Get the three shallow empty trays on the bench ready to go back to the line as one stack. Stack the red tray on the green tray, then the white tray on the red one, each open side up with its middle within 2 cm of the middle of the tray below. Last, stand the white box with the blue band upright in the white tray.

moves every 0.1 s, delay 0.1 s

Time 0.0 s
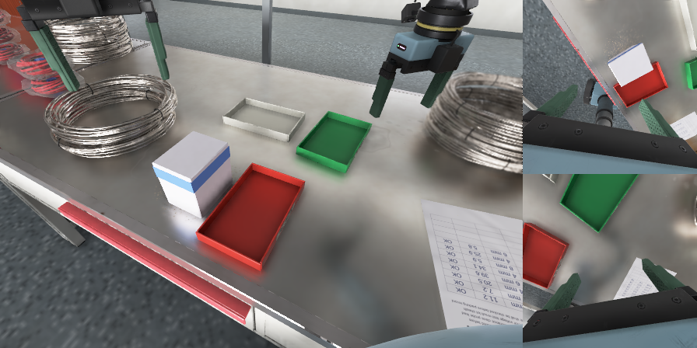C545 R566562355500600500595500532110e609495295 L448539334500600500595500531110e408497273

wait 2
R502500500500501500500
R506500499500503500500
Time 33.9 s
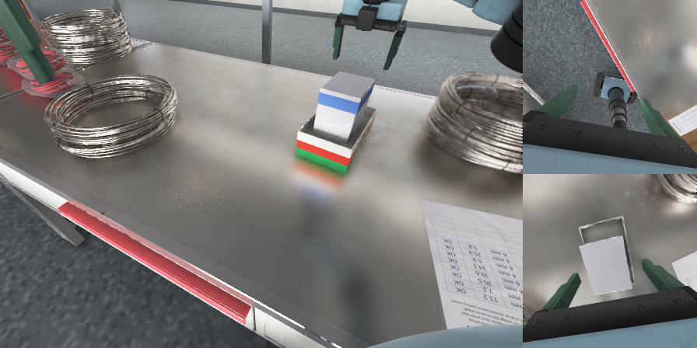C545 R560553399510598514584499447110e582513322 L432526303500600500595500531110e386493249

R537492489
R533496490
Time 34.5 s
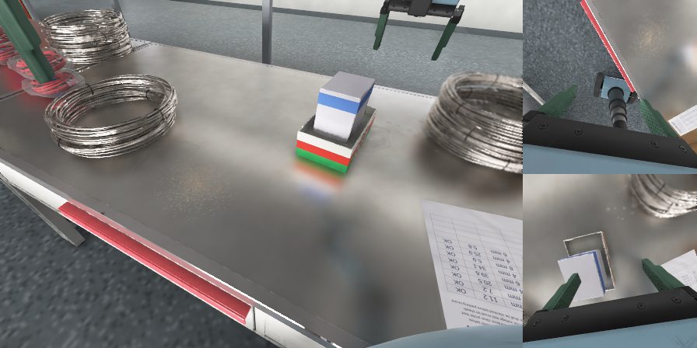C545 R578548394510598514585499447110e594513316 L432526303500600500595500531110e385493249

R503500500
hold
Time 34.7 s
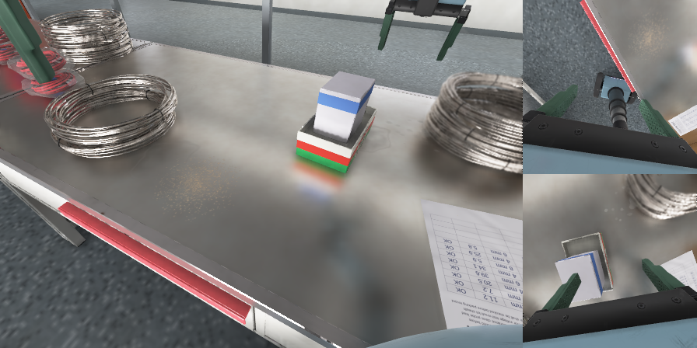C545 R580548393510598514584499446110e595513316 L432526303500600500595500531110e385493249

R500500500
hold
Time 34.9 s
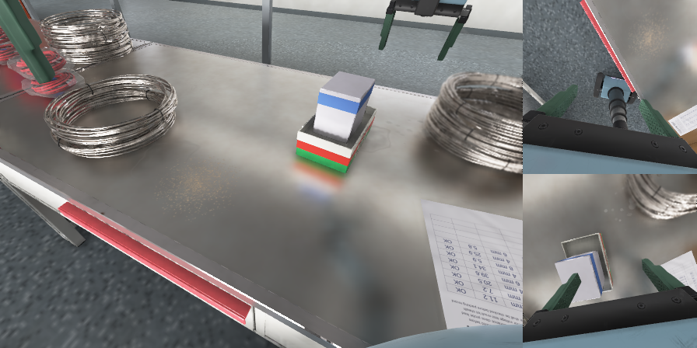C545 R580548393510598514584499446110e595513316 L432526303500600500595500531110e386493249

hold
hold
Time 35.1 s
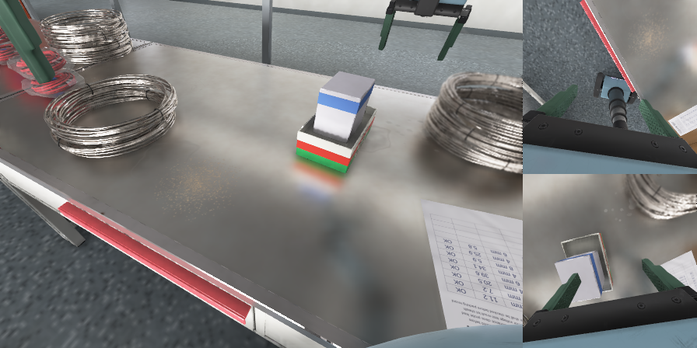C545 R580548393510598514584499446110e595513316 L432526303500600500595500531110e386493249

hold
hold
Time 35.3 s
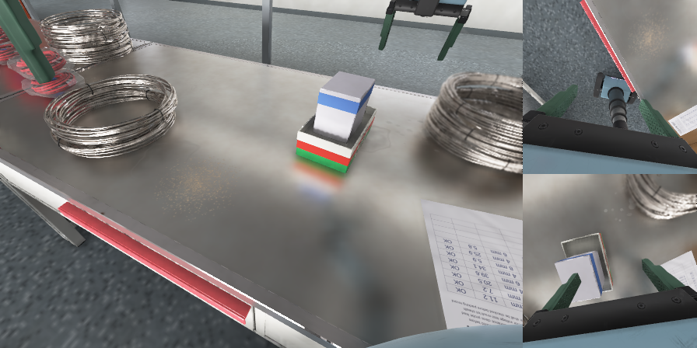C545 R580548393510598514584499446110e595513316 L432526303500600500595500531110e386493249

hold
hold
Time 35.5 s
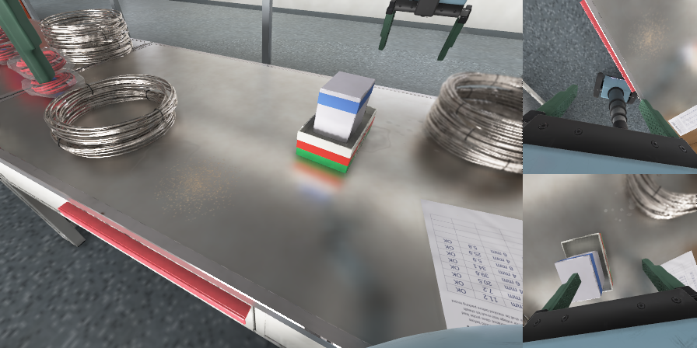C545 R580548393510598514584499446110e595513316 L432526303500600500595500531110e386493249

done
